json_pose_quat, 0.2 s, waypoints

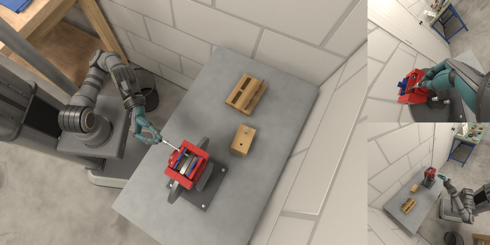R 410 -80 261, 91 -42 0, -39 -84 -38, 0, tips 13 36 105, 20 44 105, 6 44 106. Base. Camera 554 -234 846, -12 33 -94, 99 12 -9
{"arm": {"position": [0.410, -0.080, 0.261], "rotation": [0.015, 0.648, -0.282, 0.708], "gripper": 0.000, "thumb": [0.013, 0.036, 0.105], "index": [0.020, 0.044, 0.105], "middle": [0.006, 0.044, 0.106]}, "base": [0.000, 0.000, 0.000]}

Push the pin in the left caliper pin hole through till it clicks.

{"arm": {"position": [0.416, -0.083, 0.262], "thumb": [0.014, 0.042, 0.103], "index": [0.020, 0.042, 0.105], "middle": [0.005, 0.041, 0.104]}}
